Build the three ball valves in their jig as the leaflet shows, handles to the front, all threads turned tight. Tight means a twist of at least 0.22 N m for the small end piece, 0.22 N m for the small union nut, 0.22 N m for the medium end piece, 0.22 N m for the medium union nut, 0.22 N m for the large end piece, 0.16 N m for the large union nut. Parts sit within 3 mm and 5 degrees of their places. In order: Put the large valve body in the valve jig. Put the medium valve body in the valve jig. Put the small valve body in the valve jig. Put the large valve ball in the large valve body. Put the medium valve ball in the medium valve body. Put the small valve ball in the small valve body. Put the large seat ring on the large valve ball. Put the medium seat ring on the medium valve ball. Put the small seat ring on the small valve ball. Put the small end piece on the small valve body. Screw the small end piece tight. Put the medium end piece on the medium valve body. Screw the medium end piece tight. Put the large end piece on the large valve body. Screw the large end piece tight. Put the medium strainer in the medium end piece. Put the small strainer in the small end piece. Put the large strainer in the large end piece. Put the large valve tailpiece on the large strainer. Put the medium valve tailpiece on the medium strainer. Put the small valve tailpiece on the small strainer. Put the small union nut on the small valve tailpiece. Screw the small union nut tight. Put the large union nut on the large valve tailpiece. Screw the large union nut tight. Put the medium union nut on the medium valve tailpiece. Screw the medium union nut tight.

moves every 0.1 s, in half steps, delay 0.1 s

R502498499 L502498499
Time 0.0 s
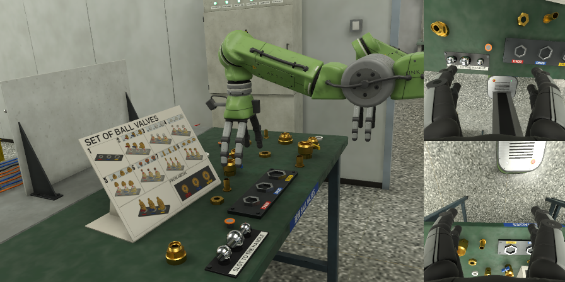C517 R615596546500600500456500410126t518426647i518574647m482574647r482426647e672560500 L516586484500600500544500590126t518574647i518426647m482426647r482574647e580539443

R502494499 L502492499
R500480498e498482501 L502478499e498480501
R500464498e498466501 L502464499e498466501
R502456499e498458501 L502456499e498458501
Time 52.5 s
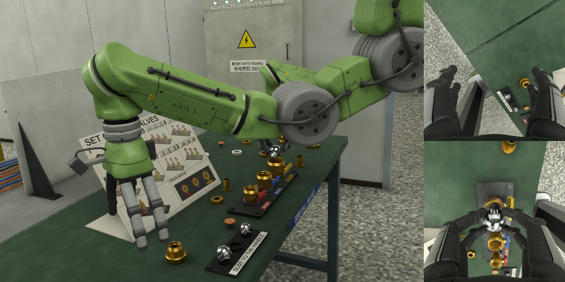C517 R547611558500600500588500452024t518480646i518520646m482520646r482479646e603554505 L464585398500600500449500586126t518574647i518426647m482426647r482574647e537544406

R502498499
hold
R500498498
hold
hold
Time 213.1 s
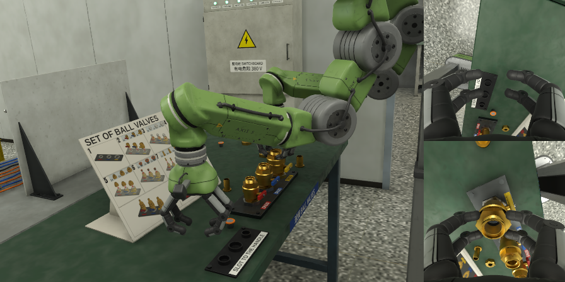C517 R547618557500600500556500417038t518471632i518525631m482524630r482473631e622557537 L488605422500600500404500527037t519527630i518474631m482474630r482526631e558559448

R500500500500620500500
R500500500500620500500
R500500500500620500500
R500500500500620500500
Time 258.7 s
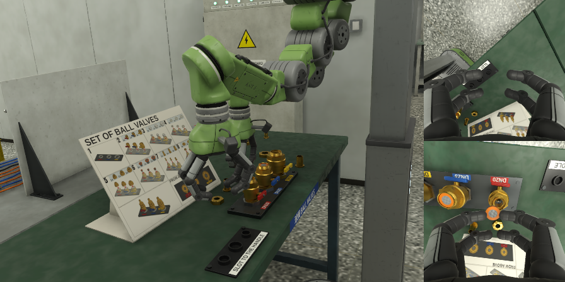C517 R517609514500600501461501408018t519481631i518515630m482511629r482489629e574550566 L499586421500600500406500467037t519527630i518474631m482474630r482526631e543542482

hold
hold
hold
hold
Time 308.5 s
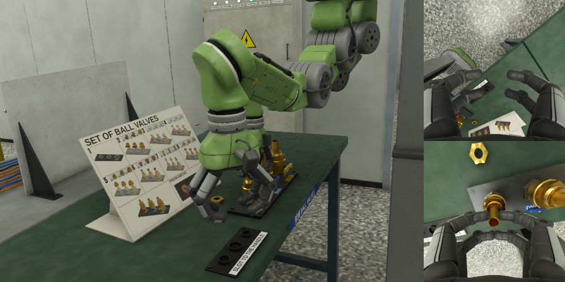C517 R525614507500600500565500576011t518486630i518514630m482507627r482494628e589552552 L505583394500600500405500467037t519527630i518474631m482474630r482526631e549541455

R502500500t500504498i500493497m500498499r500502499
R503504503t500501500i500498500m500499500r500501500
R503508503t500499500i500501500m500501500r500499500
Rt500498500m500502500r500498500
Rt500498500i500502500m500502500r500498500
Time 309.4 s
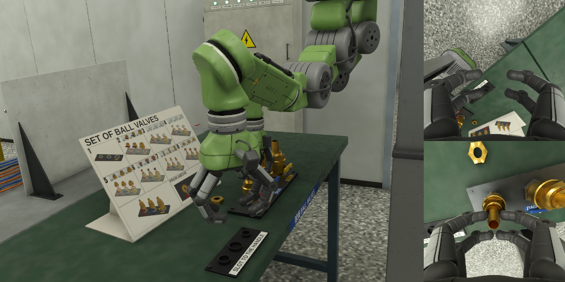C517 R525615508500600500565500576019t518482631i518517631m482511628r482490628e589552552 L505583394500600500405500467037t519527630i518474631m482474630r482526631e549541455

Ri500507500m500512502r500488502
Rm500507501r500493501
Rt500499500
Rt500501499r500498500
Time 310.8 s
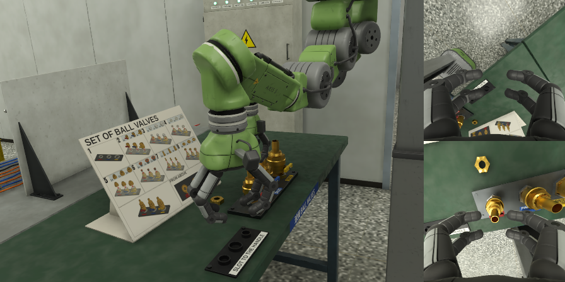C517 R520604511500600500564500577039t518472631i518527631m482527630r482472630e587549552 L506583394500600500405500467037t519527630i518474631m482474630r482526631e549541455

R406518544500492500500
R416558539500492500500
R437586529500494502500
R456592520499496504500
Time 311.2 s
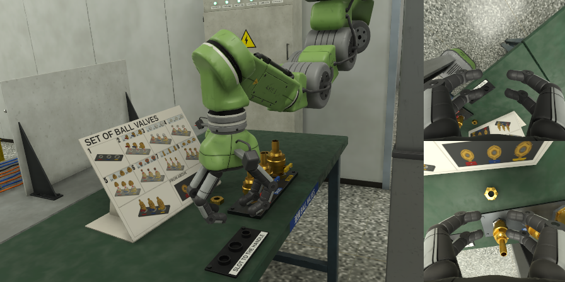C517 R502610519501600500560499580039t518472631i518527631m482527630r482472630e573544551 L505583394500600500405500467037t519527630i518474631m482474630r482526631e549541455

R476580513499496504500
R488556505
R500528502
R502508500
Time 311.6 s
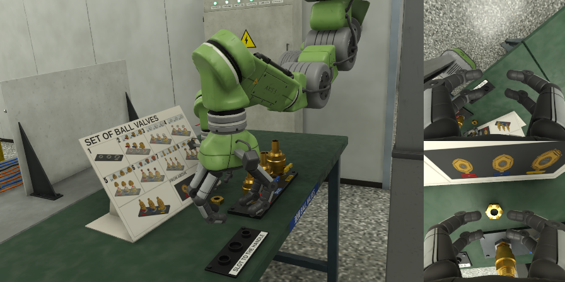C517 R496625522501600500558500581039t518472631i518527631m482527630r482472630e565543550 L505583394500600500405500467037t519527630i518474631m482474630r482526631e549541455

hold
hold
R504514501t500503500i500497500m500497500r500503500
R502532500502502500500t500503499i500497499m500497499r500503499
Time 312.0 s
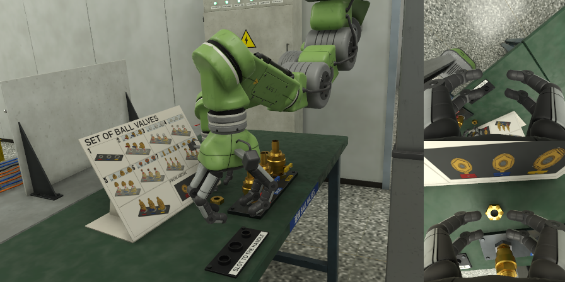C517 R496626522500600500558501581039t518473631i518527631m482527630r482472630e566544550 L505583394500600500405500467037t519527630i518474631m482474630r482526631e549541455

R504544501t500502500i500498500m500498500r500502500
R502546500t500501499i500498499m500498499r500502499
R502540500t500502499i500495499m500495499r500505499
R502526500t500499500i500499500m500499500r500501500
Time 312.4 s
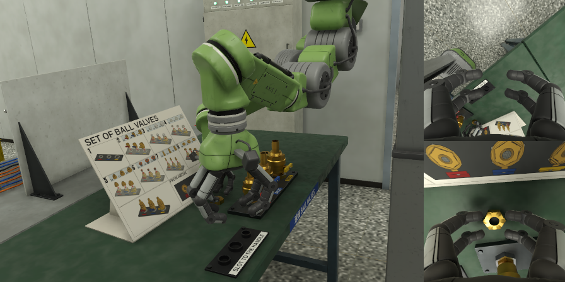C517 R496635522500600501559499581033t518475630i518525630m482525630r482475630e562542549 L505583394500600500405500467037t519527630i518474631m482474630r482526631e549541455

R504512501t500501500i500496499m500496499r500504499
Rt500499501i500502501m500502501r500498501
hold
R504498501m500503501
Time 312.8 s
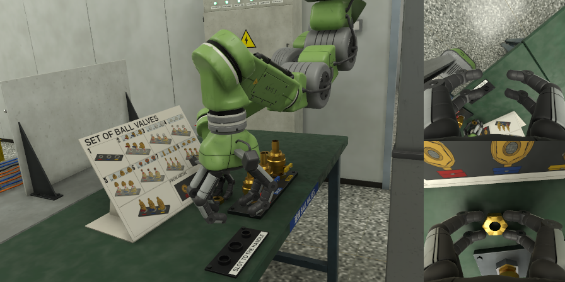C517 R496638522500600500559500581031t518476630i518522630m482522630r482477630e560541548 L505583394500600500405500467037t519527630i518474631m482474630r482526631e549541455

Rt500503500i500497500m500498500r500502500
Rt500506500i500495500m500495500r500505500
R504498501500498500500t500506500
Rt500504500i500495500m500496500r500505500
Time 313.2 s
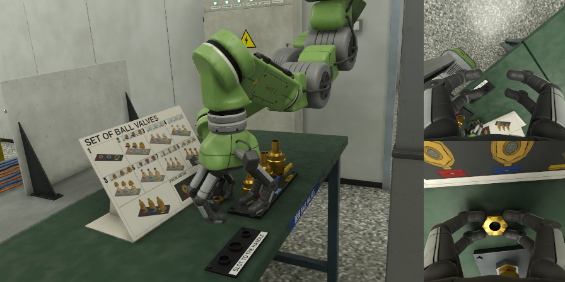C517 R496638521500600500559500581025t518479631i518521630m482521630r482479630e560541548 L505583394500600500405500467037t519527630i518474631m482474630r482526631e549541455

R503498503498500500500t500502500i500495500m500495500r500505500
Rt500499500i500499500
R504498501500502500500t500499499i500498499m500498499r500502499
R504496501t500502498i500494497m500494497r500506497
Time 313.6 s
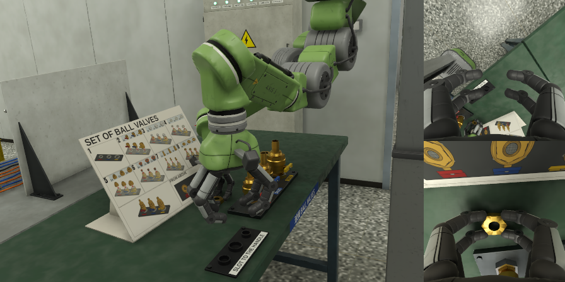C517 R496638522500600500559500581022t518481631i518518631m482518631r482481631e560541548 L505583394500600500405500467037t519527630i518474631m482474630r482526631e549541455

R504494501t500503498i500493496m500493496r500507496
R502486500m500494497
R502474500500496502500
R504452499500476502500
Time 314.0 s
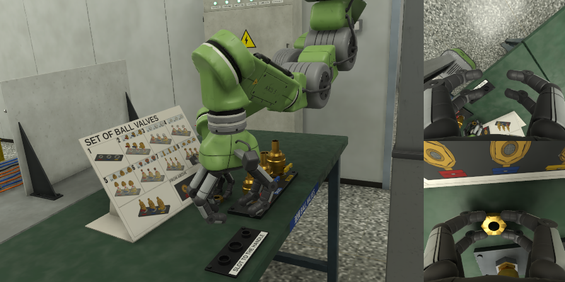C517 R496636521500600500559500581021t518481630i518518630m482518630r482481631e561541548 L505583394500600500405500467037t519527630i518474631m482474630r482526631e549541455

R511432499500454500500r500508496
R513414497500430500500t500504498i500492496m500493496r500509495
R518408494500412498500t500505498i500491496m500492496r500510495
R525410490500402498500t500505497i500490495m500491495r500511494
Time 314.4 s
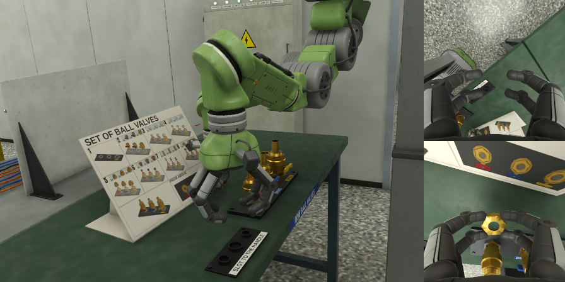C517 R498622521499600500524501597021t518481630i518518630m482518630r482481631e567544551 L505583394500600500405500467037t519527630i518474631m482474630r482526631e549541455

R533416485500400498500
R546426483500398498500
R555436479500400498500
R571458472500402498500
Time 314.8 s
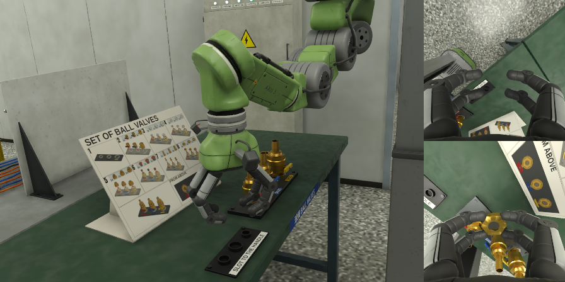C517 R505605518499600500453500588021t519481630i518518630m482518630r482481631e574542551 L505583394500600500405500467037t519527630i518474631m482474630r482526631e549541455

R580478469500408500500
R573504471500426498500
R553520478500448498500
R530518489500472498500
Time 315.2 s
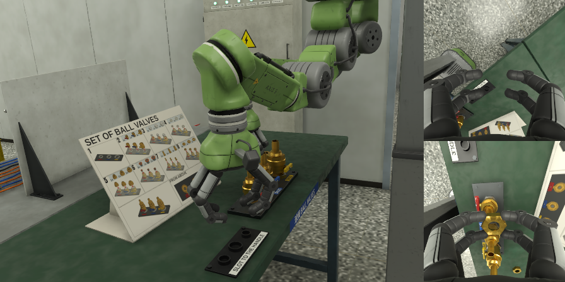C517 R519602512500600500412500547021t519481630i518518630m482518630r482481631e585542552 L506583394500600500405500467037t519527630i518474631m482474630r482526631e549541455

hold
hold
R502500500
hold
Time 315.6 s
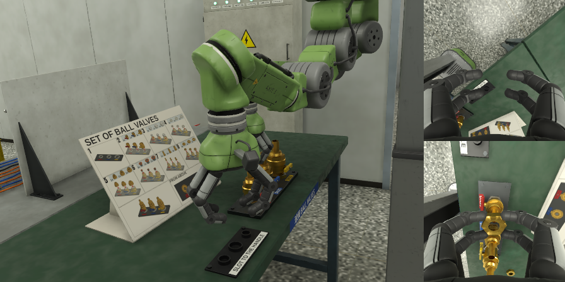C517 R521604511500600500408500540021t519481630i518518630m482518630r482481631e587543552 L505583394500600500405500467037t519527630i518474631m482474630r482526631e549541455

R502502500
R501506502
R501510502
R502510500
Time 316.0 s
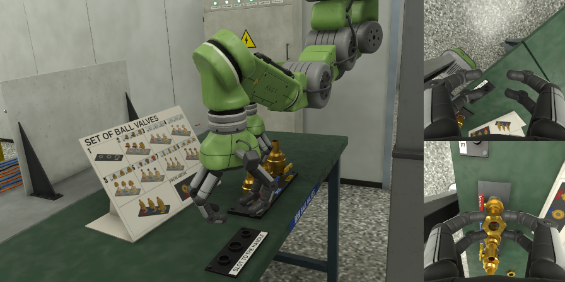C517 R521605511500600500408500540021t519481630i518518630m482518630r482481631e587543552 L505583394500600500405500467037t519527630i518474631m482474630r482526631e549541455

R502508500
R502508500
R502510500
R502510500
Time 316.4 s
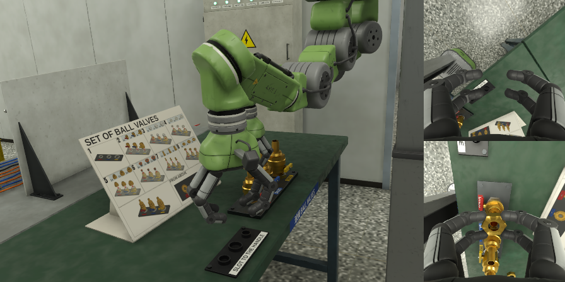C517 R521608511501600500408501540021t519481630i518518630m482518630r482481631e587544552 L505583394500600500405500467037t519527630i518474631m482474630r482526631e549541455

R502508500
R504508501
R503510503
R503510503
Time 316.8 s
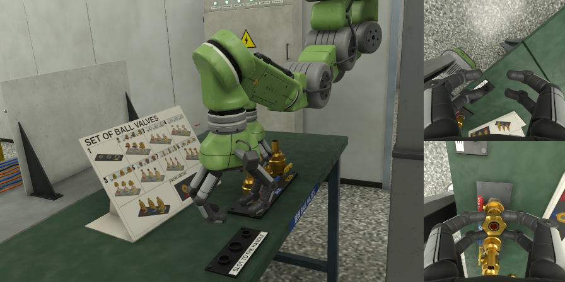C517 R521610511500600500408500540021t519481630i518518630m482518630r482481631e586545552 L505583394500600500405500467037t519527630i518474631m482474630r482526631e549541455

R502510500
R502510500
R502510500
R502510500
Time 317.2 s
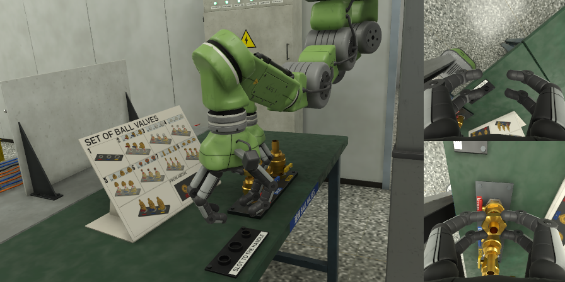C517 R521612511500600500408500540021t519481630i518518630m482518630r482481631e586546552 L505583394500600500405500467037t519527630i518474631m482474630r482526631e549541455

R504510501
R504508501
R502508500
R502508500
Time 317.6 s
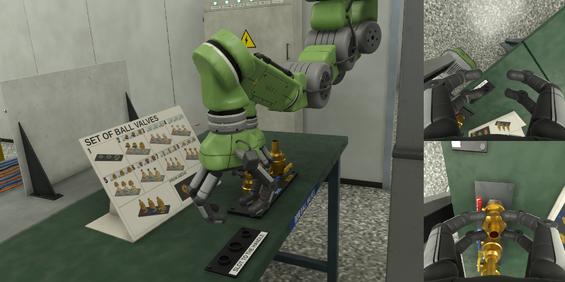C517 R521615511500600500408500540021t519481630i518518630m482518630r482481631e587546552 L505583394500600500405500467037t519527630i518474631m482474630r482526631e549541455

R501510502
R501508502
R502504500
hold
